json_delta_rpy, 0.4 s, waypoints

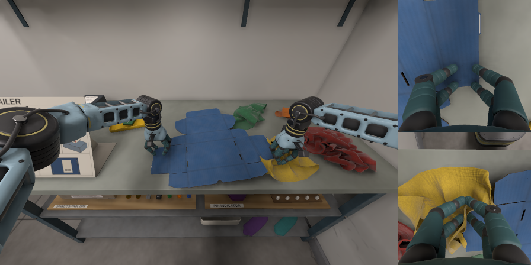R 519 -314 871, 0 1 -100, -2 100 1, 0, tips 19 -4 132, 19 6 133, -19 9 134, -19 -7 131. L 592 175 838, 0 0 -100, -1 100 0, 24, tips 19 20 131, 19 -20 131, -19 -20 131, -19 20 131. Base. Camera 137 -1 1328, 76 0 -65, 0 -100 0

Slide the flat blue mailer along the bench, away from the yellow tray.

{"right": {"position": {"x": 0.4, "y": 28.4, "z": -0.6}, "rotation": {"roll": -0.2, "pitch": 0.0, "yaw": -0.2}, "thumb": {"thumb_x": 0.0, "thumb_y": 13.2, "thumb_z": -6.5}, "index": {"index_x": 0.0, "index_y": -21.5, "index_z": -11.1}, "middle": {"middle_x": 0.0, "middle_y": -24.8, "middle_z": -12.9}, "ring": {"ring_x": 0.0, "ring_y": 15.2, "ring_z": -7.4}}, "left": {"position": {"x": -1.2, "y": 31.4, "z": -4.3}, "rotation": {"roll": 0.1, "pitch": 0.1, "yaw": -0.1}, "grip": 0.24, "thumb": {"thumb_x": -1.0, "thumb_y": 2.0, "thumb_z": 1.0}, "index": {"index_x": 0.0, "index_y": 0.2, "index_z": 0.9}, "middle": {"middle_x": 0.0, "middle_y": 0.2, "middle_z": -0.1}, "ring": {"ring_x": 0.0, "ring_y": 1.6, "ring_z": 0.7}}}
